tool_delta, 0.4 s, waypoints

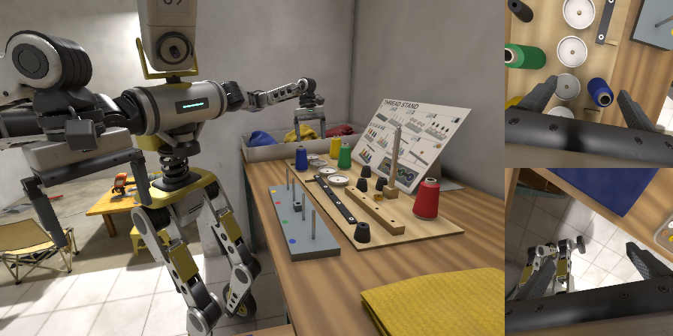R -233 170 305, 0 100 0, -61 0 -79, 110. L 220 250 951, 3 96 -26, -99 0 -12, 93. Base. Camera 1208, -3 35 93, 100 9 0

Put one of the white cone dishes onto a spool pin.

R500500500 L408469506500500499500 B500500500
